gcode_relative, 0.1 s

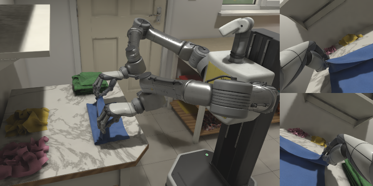R 672 -148 874, 50 18 -85, 87 -11 49, 0, tips 18 45 133, 25 59 136, 6 62 136, -11 54 132. L 703 92 866, 50 -9 -86, -87 -5 -50, 0, tips 18 -46 133, 26 -57 136, 7 -55 135, -11 -51 132. Base. Camera 841 865 1457, -30 -82 -49, -95 32 5

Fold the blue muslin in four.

T1 G91 G1 X-4.7 Y-0.9 Z-3.9 A-0.2 B-0.4 C-0.2 S0.0
T2 G91 G1 X-4.2 Y-0.7 Z-3.5 A-0.4 B-0.4 C0.2 S0.0
